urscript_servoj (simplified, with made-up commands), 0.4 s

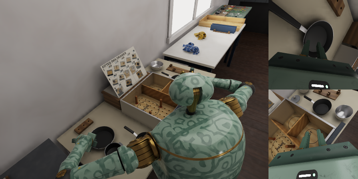R joints 56 71 -51 123 60 -86 -89, 551 -383 948, 70 -19 -68, -26 -97 0, 26. L joints 48 83 -65 107 82 -39 -98, 487 419 808, 51 -20 -84, 56 -67 50, 24. Torso joints 271. Base. Camera -247 376 1768, 72 -29 -63, -43 -90 -8
right: servoj([0.9784, 1.2479, -0.8867, 2.1381, 1.0492, -1.4972, -1.5466])
right: rq_move(196)
left: servoj([0.8426, 1.4477, -1.1375, 1.8677, 1.4240, -0.6731, -1.7044])
left: rq_move(200)
set_torso([0.271])
set_base([0.000, 0.000, 0.0000])

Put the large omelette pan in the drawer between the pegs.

right: servoj([0.9785, 1.2477, -0.8867, 2.1381, 1.0494, -1.4982, -1.5463])
left: servoj([0.7921, 1.5537, -1.1620, 1.8790, 1.5194, -0.5541, -1.8641])
set_base([0.000, 0.000, -0.0001])
